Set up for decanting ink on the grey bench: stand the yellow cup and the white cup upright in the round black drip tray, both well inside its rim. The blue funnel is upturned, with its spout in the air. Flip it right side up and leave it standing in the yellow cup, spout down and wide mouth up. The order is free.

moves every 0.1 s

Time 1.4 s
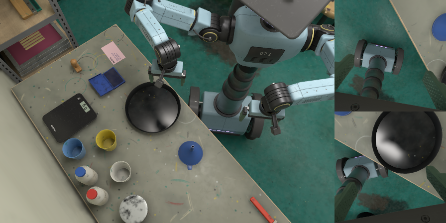C569 R504757378501600501401501512110e476720445 L587753335500600499401500512110e658712357

hold
R493503495500501500500
R482508488499502501500
R470513480497506502500
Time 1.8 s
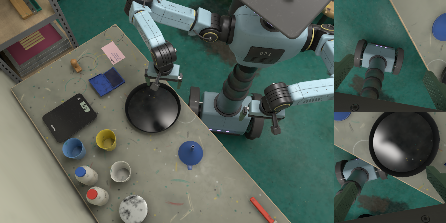C569 R499759374500600500401500514110e476721444 L587753335500600499401500512110e658712357

R462516475495511503500
R459518472494514503500
R458520472494515504500
R458520472494515505500
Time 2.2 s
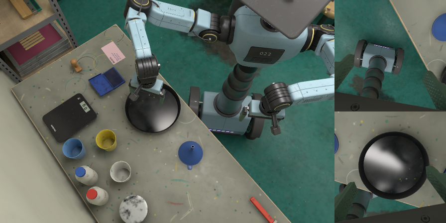C569 R482767362494600492406497534110e475724441 L587753335500600499401500512110e658712357

R458520472493515505500
R458521472493515504500
R458521472493515504500
R459521472493515505500
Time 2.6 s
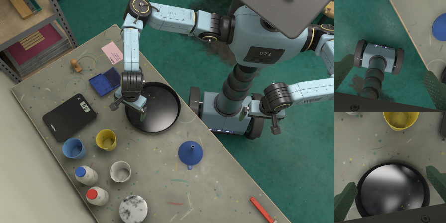C569 R464776351486598485416496555110e475723435 L587753335500600499401500512110e658712357

R460522472493515505500
R460523473493515505500
R460525473493515504500
R463526474493515504500
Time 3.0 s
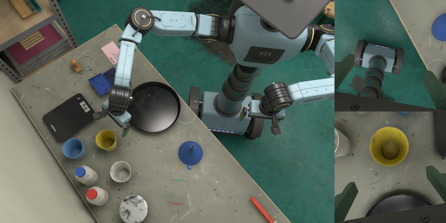C569 R447787339477595481431498572110e477723424 L587753335500600499401500512110e658712357

R466527477493514505500
R474526482494511504500
R484524488496506502500
R492517493
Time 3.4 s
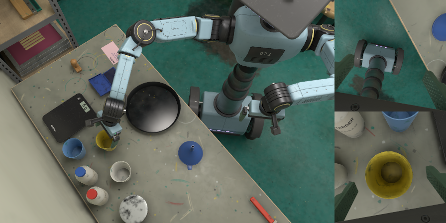C569 R438798333470593479441500581110e478727413 L587753335500600499401500512110e658712357

hold
hold
hold
R500502500
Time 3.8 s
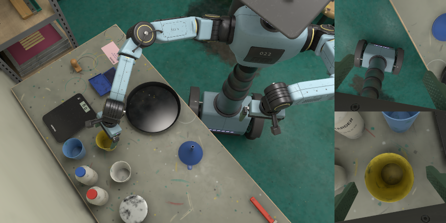C569 R437799333470593478441500581110e478728413 L587753335500600499401500512110e658712357

R500510497
R499518495
R498521494
R497519495
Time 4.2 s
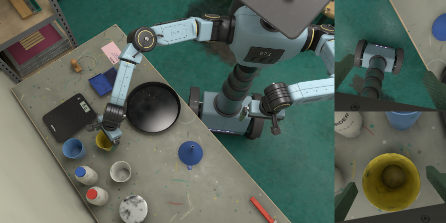C569 R437806331470593478441500581110e479731409 L587753335500600499401500512110e658713357

R496516496
R496513497
R498508498
hold
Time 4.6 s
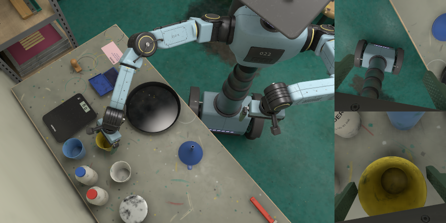C569 R435811330470593478441500581110e480734406 L587753335500600499401500512110e658712357

R500500500
hold
R500500500500500500472
hold
hold
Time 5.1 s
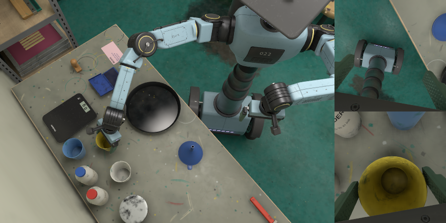C569 R436811330470593478441500581091e480734406 L587753335500600499401500512110e658712357

hold
hold
hold
hold
hold
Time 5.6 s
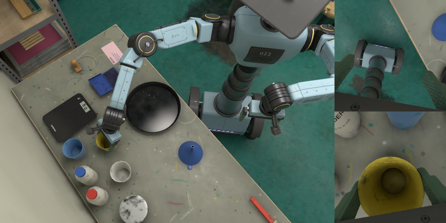C569 R436811330470593478441500581084e480734406 L587753335500600499401500512110e658712357

R502492501500500500497
R507483504500501500500
R518476511500503500500
R529475519500505500500e495480528
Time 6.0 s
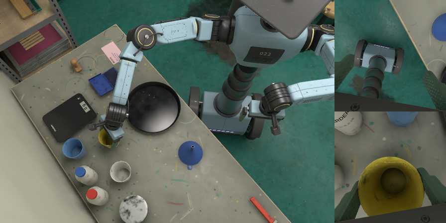C569 R441803333469593479443500582084e479729411 L587753335500600499401500512110e658713357

R538479524500507500500e495482532
R542485527500508500500
R545490528500509500500
R546493529500509499500
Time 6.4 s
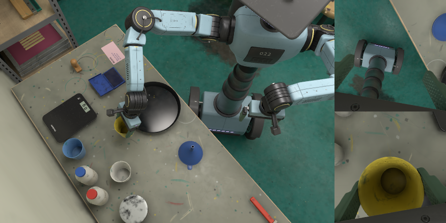C569 R459797344467593482453500588084e477722424 L587753335500600499401500512110e658713357

R546496529500509499500
R546498530501509499500
R546500530501509500500
R546501530500509500500
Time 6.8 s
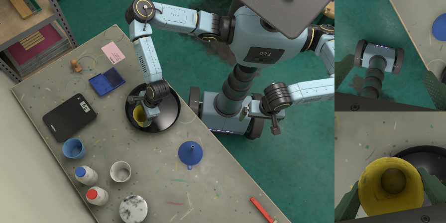C569 R479796357465593487465500594084e478718431 L587753335500600499401500512110e658713357

R544503530500509499500
R540505529501509499500
R531508524501508499500
R521509518501507500500
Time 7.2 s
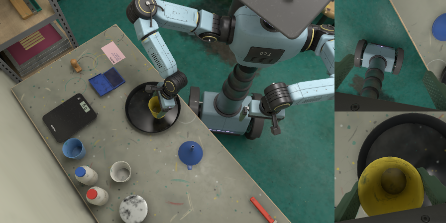C569 R494798368464593491477500597084e480714432 L587753335500600499401500512110e658713357

R510507511
R503503504500501499500
hold
hold
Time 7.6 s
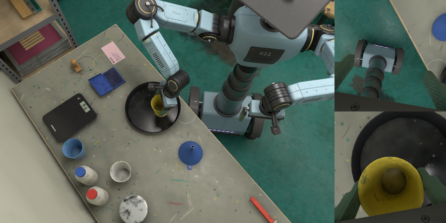C569 R495799370464593492479500598084e480714431 L587753335500600499401500512110e658713357

R500510500
R500520500
R500522500
R500516499
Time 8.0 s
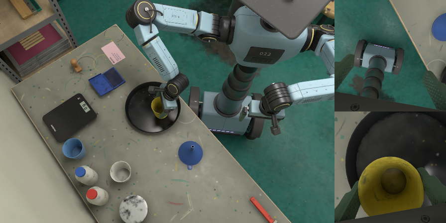C569 R495807370464593492479500598084e479717428 L587753335500600499401500512110e658713357

R500512499
R500509500
R500505500
hold
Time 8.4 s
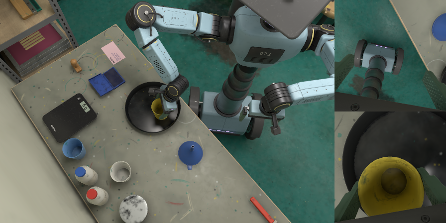C569 R495809370464593492479500598084e479718426 L587753335500600499401500512110e658713357

hold
R500502501500500500526
hold
hold
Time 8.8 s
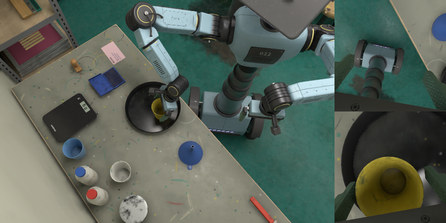C569 R495810370464593492479500598110e479718426 L587753335500600499401500512110e658713357

hold
hold
hold
R496487494
R491475487500499500500
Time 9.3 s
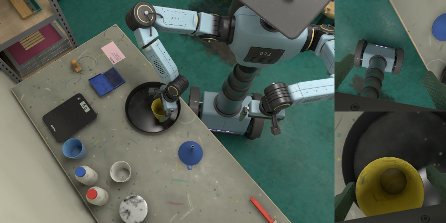C569 R495808369464593492479500598110e479718427 L587753335500600499401500512110e658713357

R485472477498494503500
R480478469496488505500
R478484464495485506500
R477488463494484507500
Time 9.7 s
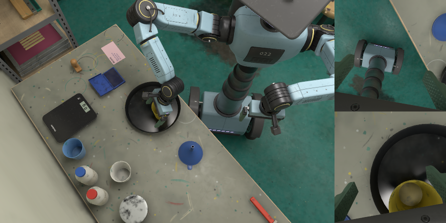C569 R487798357461590482465503594110e480715427 L587753335500600499401500512110e658713357

R477491464494483507500
R478493464494483507500
R479496465494483507500
R479497465494483507500
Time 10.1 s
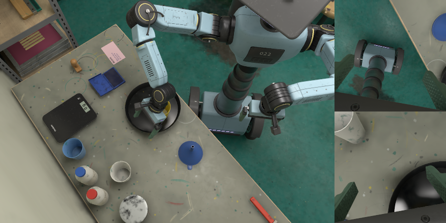C569 R477795341459584464442506581110e479717425 L587753335500600499401500512110e658713357

R480497465494484507500
R480498465494484507500
R481500466495483507500
R481500467494483506500
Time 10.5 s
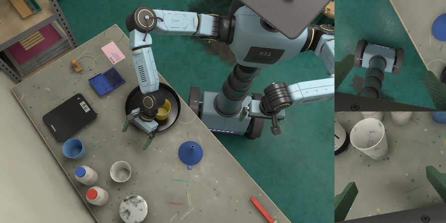C569 R469795326462576448424505564110e479719421 L587753335500600499401500512110e658713357

R482501468494483506500
R482502469494484507500
R485503471494484507500
R487504474495485506500
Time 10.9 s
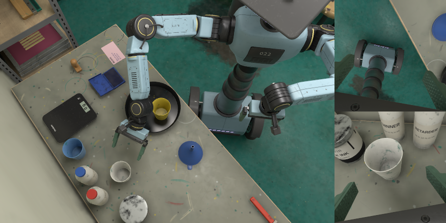C569 R461796313469567433410502543110e479723416 L587753335500600499401500512110e658713357

R489506480496489504500
R492507485497493502500
R496505492
hold
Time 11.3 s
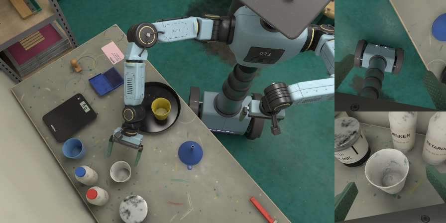C569 R458798306475563427405500533110e480726411 L587753335500600499401500512110e658713357

R500499500500500500500
hold
hold
R498511489
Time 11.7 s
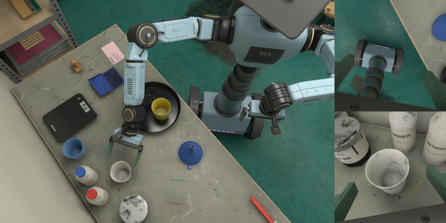C569 R458798306475563427405500532110e480726411 L587753335500600499401500512110e658713357

R497521477
R495527471
R494525471
R495518479
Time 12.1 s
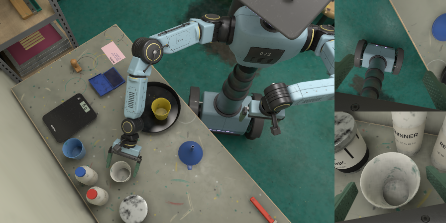C569 R455808295475564427405500533110e486732396 L587753335500600499401500512110e658713357

R497511488500499500500
R498509494
R498504493e515500482
R497501495e515497484
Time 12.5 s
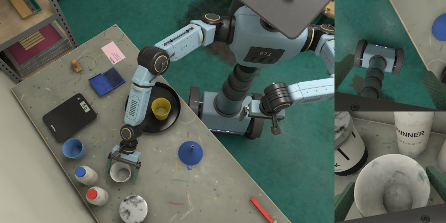C569 R454813292476564427405500532110e492734388 L587753335500600499401500512110e658713357

R499497496499500501500e508497492
hold
hold
hold
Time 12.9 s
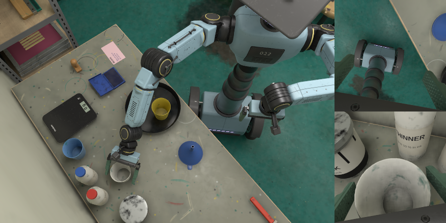C569 R454812291475563427405500532110e494733386 L587753335500600499401500512110e658712357

R500500500500500500472
hold
hold
hold
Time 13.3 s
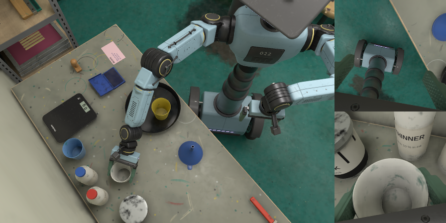C569 R454812291475563427405500532085e494733386 L587753335500600499401500512110e658712357

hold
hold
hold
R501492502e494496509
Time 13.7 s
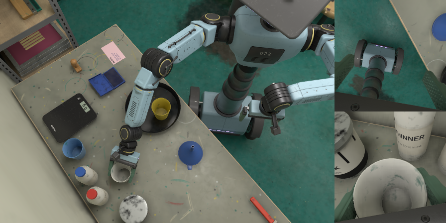C569 R454812291475563427405500532083e494733386 L587753335500600499401500512110e658712357

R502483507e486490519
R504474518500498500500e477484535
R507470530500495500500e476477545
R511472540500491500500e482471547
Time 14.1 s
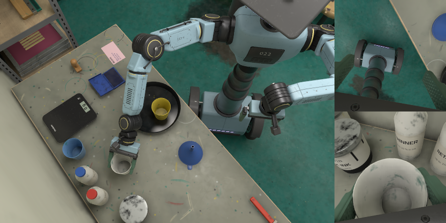C569 R456800300479563425404500527085e486727399 L587753335500600499401500512110e658713357

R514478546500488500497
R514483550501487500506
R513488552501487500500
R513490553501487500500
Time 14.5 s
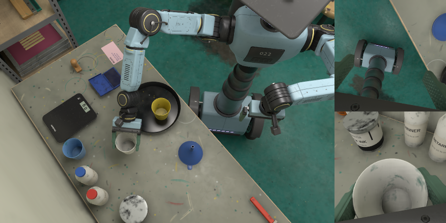C569 R462793320493563422400499508086e483713418 L587753335500600499401500512110e658713357

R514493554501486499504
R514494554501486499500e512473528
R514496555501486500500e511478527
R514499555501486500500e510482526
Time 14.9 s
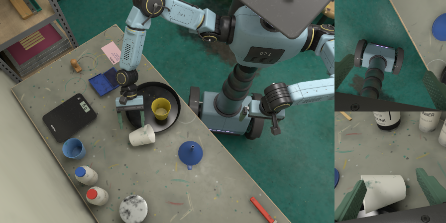C569 R469790343509563423401500488080e487703431 L587753335500600499401500512110e658713357

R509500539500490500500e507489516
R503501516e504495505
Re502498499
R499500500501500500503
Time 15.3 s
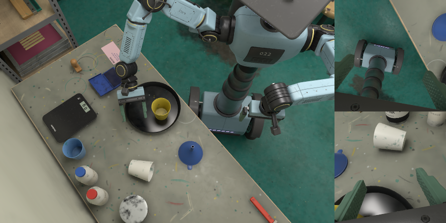C569 R471791350514563424402500482080e489700435 L587753335500600499401500512110e658713357

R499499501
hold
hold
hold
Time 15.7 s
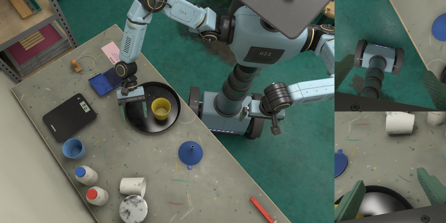C569 R470791350514563424402500481083e489700435 L587753335500600499401500512110e658713357

hold
hold
R505500494500503498500
R510501488499507497500
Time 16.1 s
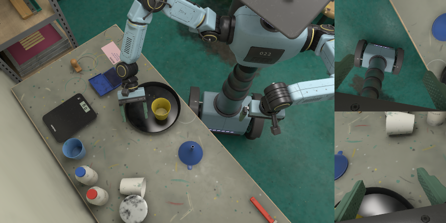C569 R472791348513563423401501484083e489700435 L587753335500600499401500512110e658713357

R509501484498512495500
R504502483498516493500
R500503484499517492500
R501504485500515493500e468560536
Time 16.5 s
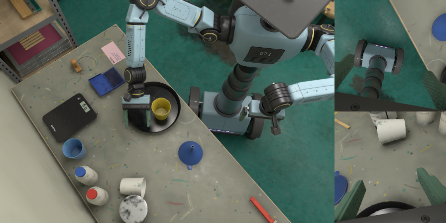C569 R473791342501561421401511507083e482710443 L587753335500600499401500512110e658713357

R501503484499514493500e469573530
R500503480498515493500
R498503479499517492500
R497503479499518492500
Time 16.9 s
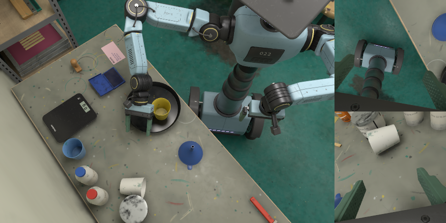C569 R473792333490560421407522529083e471737450 L587753335500600499401500512110e658713357

R496503480498518493500
R495504480498518493500
R495504479499517492500
R496504480499517492500
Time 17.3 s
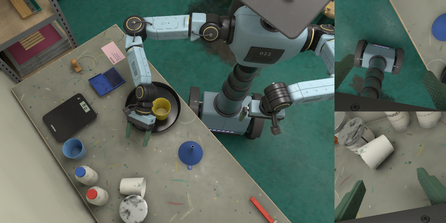C569 R471794325477561424420533551083e470756441 L587753335500600499401500512110e658712357

R496504480499517493500
R495504480499517493500e508534469
R496505480498517493500
R496505480498517493500
